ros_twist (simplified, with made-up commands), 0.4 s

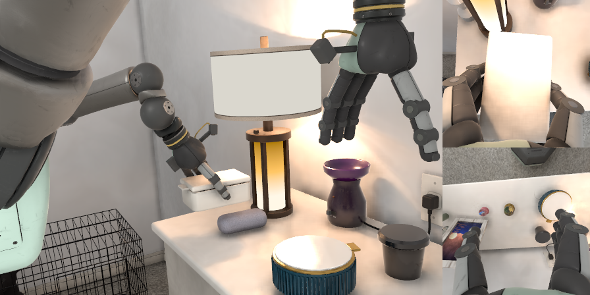R 522 -240 1175, 0 0 -100, 0 100 0, 126, tips 0 -75 145, 23 74 147, 0 74 147, -23 74 147. L 539 276 979, 53 -4 -85, -8 -100 0, 89, tips 0 55 145, 23 -52 147, 0 -52 147, -23 -52 147. Camera 89 -631 1296, 45 87 -21, 88 -48 -7

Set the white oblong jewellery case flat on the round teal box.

right_twist: {linear: {x: -0.001, y: -0.001, z: 0.000}, angular: {x: 0.00, y: 0.00, z: 0.00}}
right_gripper: {position: 0.126}
right_thumb: {thumb_x: 0.000, thumb_y: 0.000, thumb_z: 0.000}
right_index: {index_x: 0.000, index_y: 0.000, index_z: 0.000}
right_middle: {middle_x: 0.000, middle_y: 0.000, middle_z: 0.000}
right_ring: {ring_x: 0.000, ring_y: 0.000, ring_z: 0.000}
left_twist: {linear: {x: 0.025, y: -0.228, z: 0.030}, angular: {x: 0.01, y: 0.00, z: -0.22}}
left_gripper: {position: 0.075}
left_thumb: {thumb_x: 0.000, thumb_y: 0.000, thumb_z: 0.000}
left_index: {index_x: 0.000, index_y: 0.000, index_z: 0.000}
left_middle: {middle_x: 0.000, middle_y: 0.000, middle_z: 0.000}
left_ring: {ring_x: 0.000, ring_y: 0.000, ring_z: 0.000}
